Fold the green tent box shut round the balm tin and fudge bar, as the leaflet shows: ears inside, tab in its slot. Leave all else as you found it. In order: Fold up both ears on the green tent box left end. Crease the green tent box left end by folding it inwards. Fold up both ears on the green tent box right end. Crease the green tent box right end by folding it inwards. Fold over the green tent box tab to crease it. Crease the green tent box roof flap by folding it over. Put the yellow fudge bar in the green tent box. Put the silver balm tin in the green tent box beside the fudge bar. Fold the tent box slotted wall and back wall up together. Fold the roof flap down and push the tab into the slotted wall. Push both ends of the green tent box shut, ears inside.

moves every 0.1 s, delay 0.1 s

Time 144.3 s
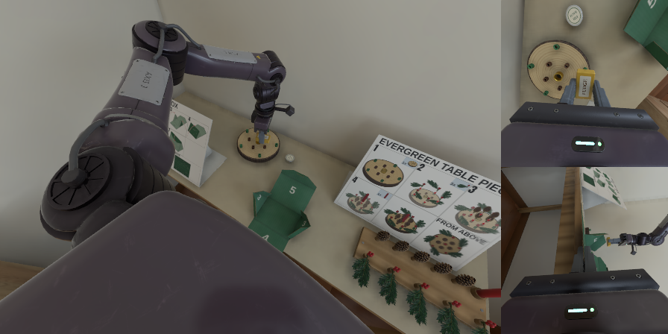C555 R513678287462499592500400499001e565619177 L512643386500600500472500404031e455544348

R493500506 B500489499
R494500505 B499490500
R494500505 B499491500
R494500505 B500492500
R494500504 B500492500
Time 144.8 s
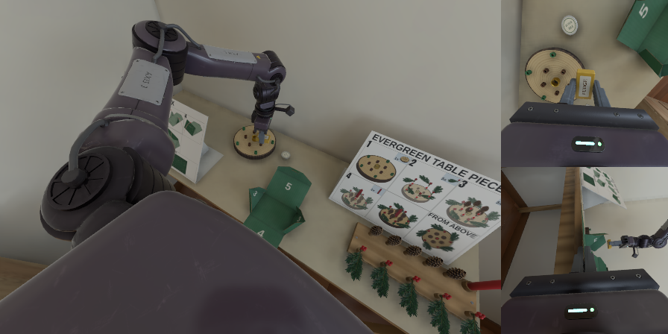C555 R510678291462499593500400499001e562620180 L512643386500600500472500404031e455544348

R495500504 B500493500
R496500503 B500494500
R497500503 B499495500
R497500502 B499495500
R497500501 B500496500
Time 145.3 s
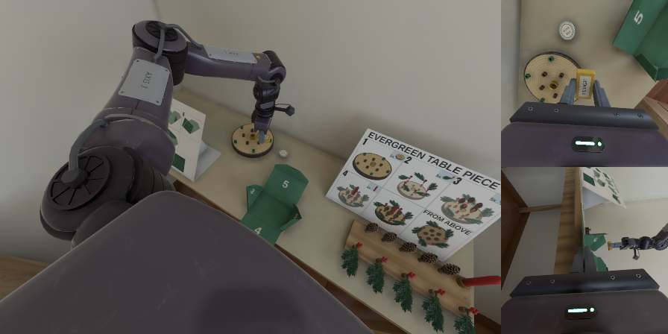C555 R507678294462499593500400499001e561621182 L512643386500600500472500404031e455544347

R498500500 B500497500
R499500500
R499500500 B500499500
hold
hold
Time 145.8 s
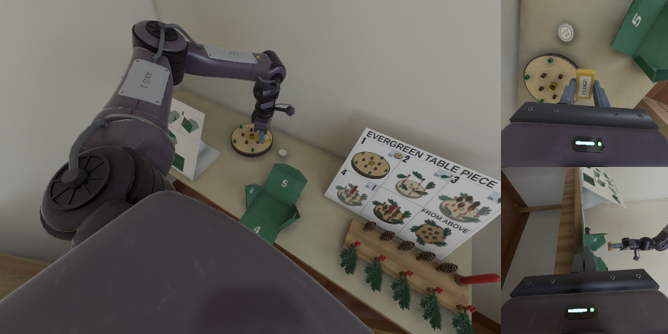C555 R506678295462499592500400499001e560622183 L512643386500600500472500404031e455544347

R500499499500500500500 L500499486500503500500
L499499471500507500500
L499498458500507500500
L499498449500506500500
L499499445500506500500
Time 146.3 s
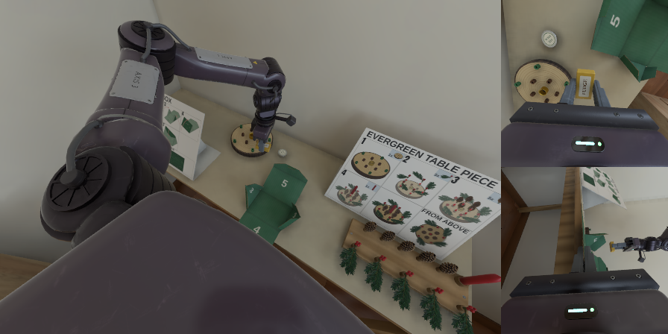C555 R506678294462499593500400499001e560622182 L512643372500600500464500407031e450544346

L499499445500506500500
L499499445500506500500e494499498
Re500500501 L499501445500507500500e499498500
L498507448500506501500
L499515453499506500500
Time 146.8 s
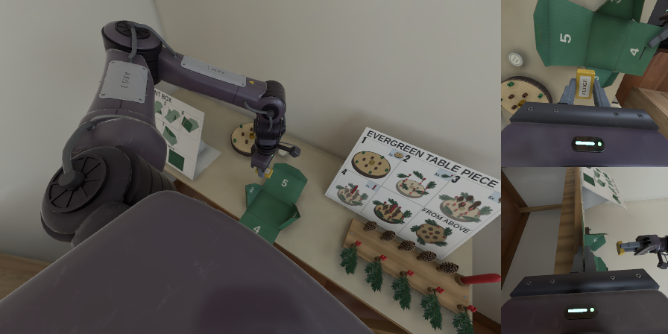C555 R506678295462499592500400499001e561622182 L512643343500600501452501412031e444544345

L499528466499505500500
L500538480500503500500
L500543490500502500500
L500543496e516517502
L500538499500501500500e516515501
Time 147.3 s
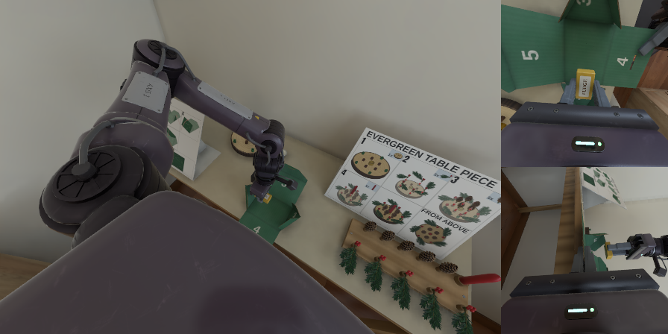C555 R506678295462500593500400499001e560622183 L511663330500600500447500415031e451552347

L499531499e512514500
L499524499
L500517499
L500509499e500509499
L500502499
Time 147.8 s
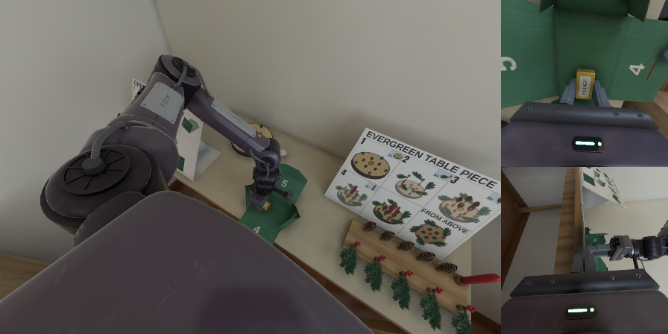C555 R506679295462499593500400499001e560622183 L511678330500600500446500416031e457559347

hold
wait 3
L501499498
hold
hold
hold
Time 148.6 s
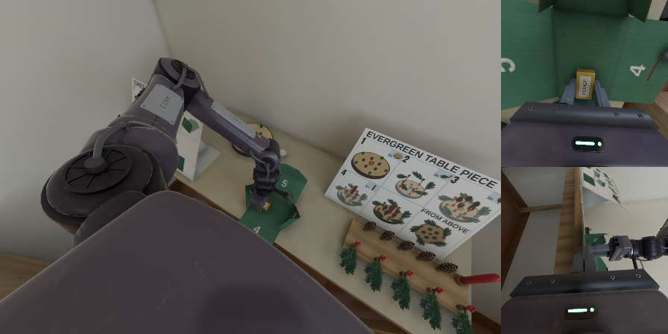C555 R506678295462500593500400499001e560622183 L511678330500600500446500416031e457560347

L500499499500500500536
hold
hold
hold
hold
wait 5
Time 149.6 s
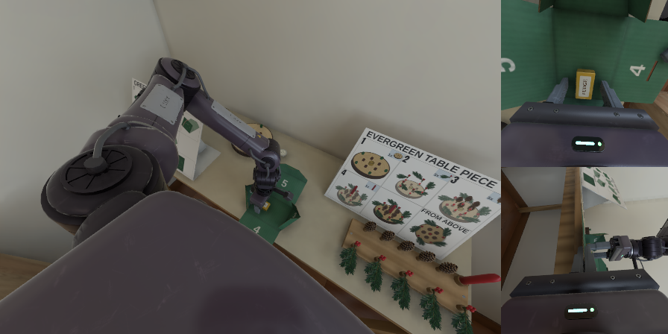C555 R506678295462500593500400499001e560622183 L511678330500600500446500416067e457560347

L500491499
L500476499
L501463499
L501455501
L504457510e491480500
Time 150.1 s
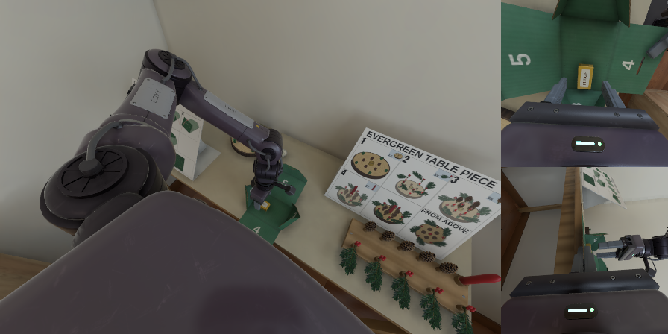C555 R506678295462500593500400499001e560622183 L512666330500600500446500416067e453556347

L510465523e498482501
L515477535e505488501
L518489542e512493502
L519497545e517497503
L519499546e522499502
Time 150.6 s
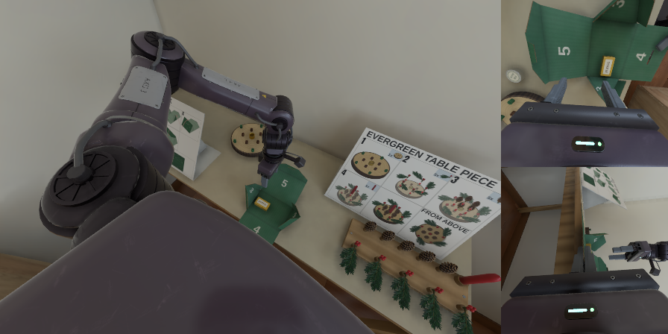C555 R506678295462500592500400499001e560622183 L519652347500600500446500416067e453548347

L519499546e525499502
L520499545
L519499545
L519499546
L519500546
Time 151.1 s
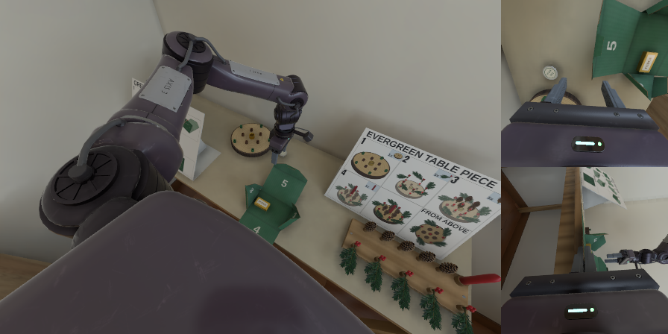C555 R506678295462500593500400499001e560622182 L529653373500600499446499416067e467549348

L518503544501499500500
L515512537e550516486
L510526524
L505533513
L500535504
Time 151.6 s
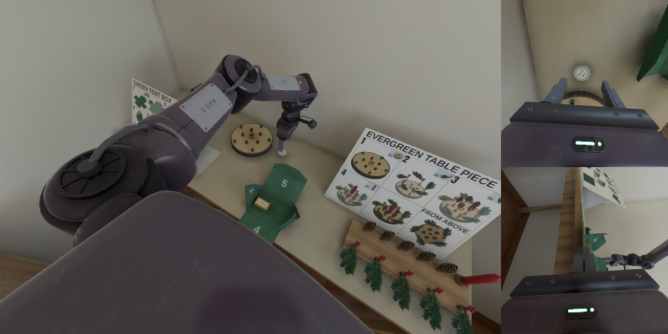C555 R506678294462500593500400499001e560622182 L537661393499600499446499416067e490557342

L499525500
L499511498
hold
hold
hold
hold
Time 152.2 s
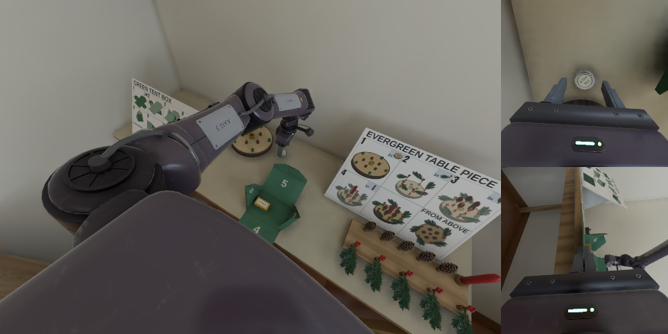C555 R506678294462500593500400499001e560622182 L537670394500600500447500415067e498568336

L498498497
L497498496
hold
hold
hold
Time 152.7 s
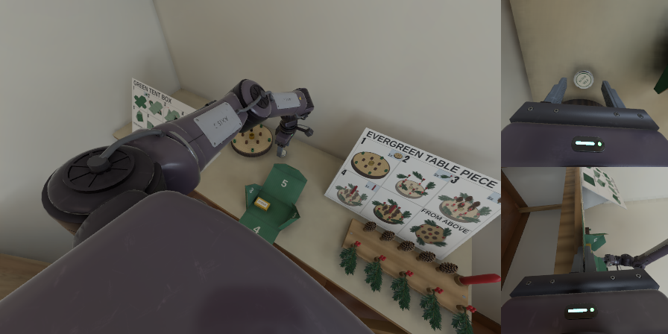C555 R506678294462500593500400499001e560622182 L537670393500600500447500415067e496567337

L498507497
L497516498
L497519498
L499514498
L499507497
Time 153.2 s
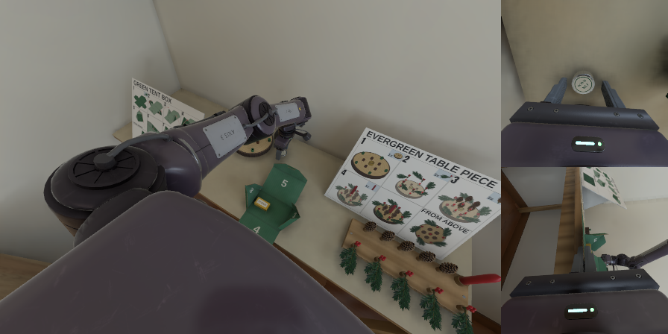C555 R506678294462500593500400499001e560622182 L536677394499600500447500415067e500573333

hold
hold
L499498497500500499472
hold
hold
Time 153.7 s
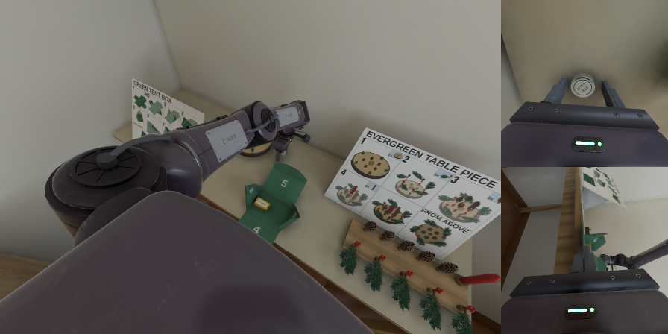C555 R506678294462500592500400499001e560622182 L536678393500600500447500415067e500576332

hold
hold
hold
hold
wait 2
L499498498500500500496
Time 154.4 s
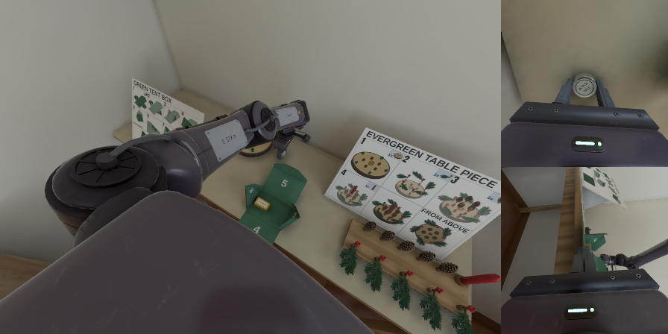C555 R506678294462500592500400499001e560622182 L536678393500600500447500415042e500576332

hold
hold
hold
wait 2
L498482497
L498465497
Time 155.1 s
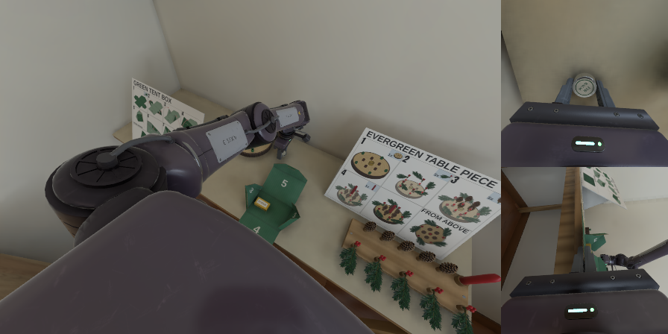C555 R506678294462500593500400499001e560622182 L536678394500600500447500415042e500576331

L498453497
L498451495
L497451490e475463516
L496455481e472465514
L494466468
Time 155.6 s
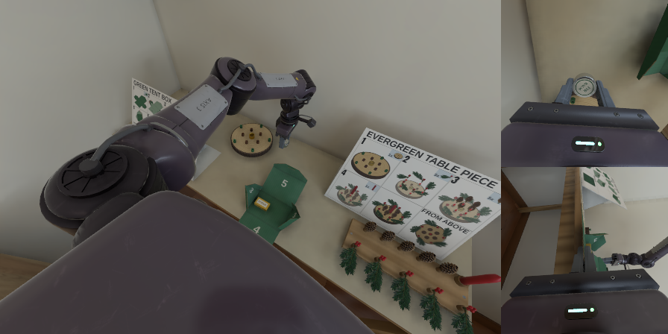C555 R506678294462500593500400499001e560622182 L536655392501600500447501415042e486556343

L493478456
L491489450
L491497448
L491500447
L492500447500501501500e485499501
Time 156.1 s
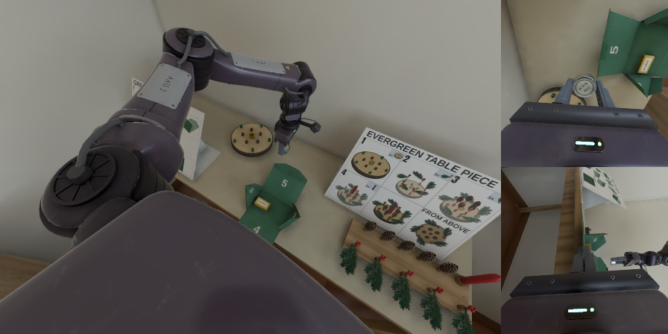C555 R506678294462500593500400499001e560622182 L532644370501600501447501415042e467547348

L491500447e490498500
L491500447
L491499447
L491500448
L491506451
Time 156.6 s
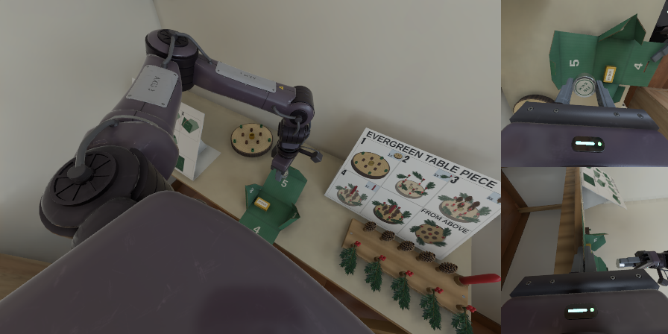C555 R506678295462500592500400499001e560622183 L527645341500600501446501416042e460548348

L492514456
L495526467e510512501
L497536481e511516500
L499541491e511519499
L499542497e510520498
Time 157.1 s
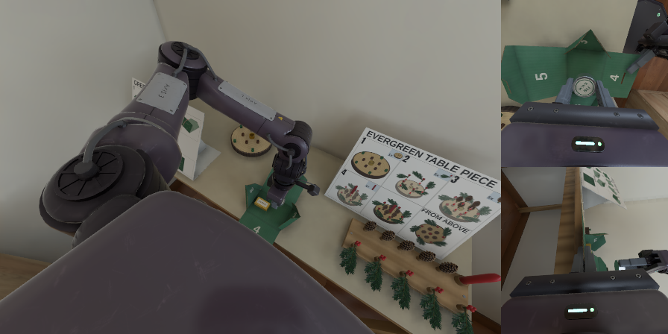C555 R506678295462500593500400499001e560622183 L524656322500600500446500416042e464554348

L500536499500501499500e509518497
L500529499
L499522499
L500516499
L500508499
